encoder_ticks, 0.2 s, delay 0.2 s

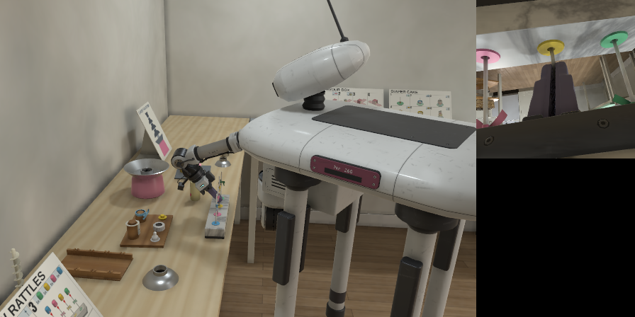R joints 55 109 -113 90 -83 106 -19, 682 -242 74, -44 -47 -77, 73 -68 0, 3. Torso joints 645. Base. Camera -300 865 793, 59 -73 -35, -77 -63 2
2675,3286,762,3077,1106,3254,1835,3,645,0,0,2048

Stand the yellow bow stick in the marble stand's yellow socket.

2671,3274,754,3075,1098,3245,1840,0,645,0,0,2048
